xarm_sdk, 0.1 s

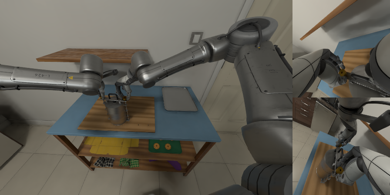R 594 -7 211, 0 0 -100, 67 74 0, 21, tips 15 32 134, 26 69 136, 7 69 136, -11 43 71. L 641 120 211, 0 0 -100, -92 -40 0, 22, tips 16 -32 134, 26 -70 135, 7 -71 135, -11 -44 71. Base. Head -14 38. Camera 140 -20 553, 76 -19 -62, -24 -97 0
right.set_servo_cartesian([593.9, -6.8, 210.7, -180.0, -0.1, 138.0])
right.set_gripper_position(172)
right.move_thumb(15.5, 31.9, 134.1)
right.move_index(25.9, 68.8, 136.0)
right.move_middle(7.0, 69.3, 135.9)
right.move_ring(-10.6, 43.5, 71.3)
left.set_servo_cartesian([640.9, 120.0, 211.2, -180.0, -0.1, -66.2])
left.set_gripper_position(179)
left.move_thumb(15.5, -32.2, 134.1)
left.move_index(25.8, -70.0, 135.2)
left.move_middle(6.9, -70.6, 135.1)
left.move_ring(-10.6, -43.7, 71.4)
base.move(0.0, 0.0, 0.0)
head.move(-13.8, 37.9)

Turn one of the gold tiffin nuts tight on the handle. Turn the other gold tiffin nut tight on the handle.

right.set_servo_cartesian([595.0, -7.5, 209.9, -179.9, -0.1, 137.5])
right.set_gripper_position(41)
right.move_thumb(15.5, 30.9, 134.1)
right.move_index(25.9, 66.8, 135.0)
right.move_middle(7.0, 67.3, 134.9)
right.move_ring(-10.6, 43.3, 71.1)
left.set_servo_cartesian([640.7, 119.9, 210.7, -180.2, 0.1, -66.2])
left.set_gripper_position(143)
left.move_thumb(16.5, -36.2, 134.1)
left.move_index(25.8, -68.0, 135.1)
left.move_middle(6.9, -71.6, 135.2)
left.move_ring(-10.6, -43.7, 71.5)
